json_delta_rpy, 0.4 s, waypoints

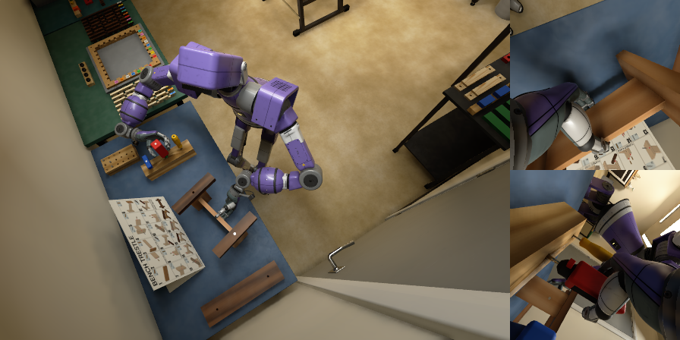R 366 -259 977, 47 88 0, -88 47 0, 54, tips 15 12 124, 21 81 125, 4 81 126, -12 81 121. L 494 135 889, 97 -26 0, 0 0 100, 63, tips 15 -7 125, 21 -85 126, 4 -85 125, -13 -85 122. Base. Camera 587 465 2111, -29 -23 -93, -49 87 -6

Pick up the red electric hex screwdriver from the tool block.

{"right": {"position": {"x": 10.0, "y": 18.5, "z": 0.1}, "rotation": {"roll": 0.0, "pitch": 0.1, "yaw": -0.1}, "grip": 0.43, "thumb": {"thumb_x": 0.1, "thumb_y": 6.0, "thumb_z": 0.0}, "index": {"index_x": 0.0, "index_y": -7.7, "index_z": 0.0}, "middle": {"middle_x": 0.0, "middle_y": -8.9, "middle_z": 0.0}, "ring": {"ring_x": 0.0, "ring_y": -7.9, "ring_z": 0.0}}, "left": {"position": {"x": 0.0, "y": -0.1, "z": -0.4}, "rotation": {"roll": -0.1, "pitch": 0.0, "yaw": -0.1}, "grip": 0.50, "thumb": {"thumb_x": 2.5, "thumb_y": -50.0, "thumb_z": -13.9}, "index": {"index_x": -0.6, "index_y": 29.0, "index_z": -5.0}, "middle": {"middle_x": -0.3, "middle_y": 16.1, "middle_z": -3.0}, "ring": {"ring_x": 0.1, "ring_y": 6.8, "ring_z": -0.8}}}
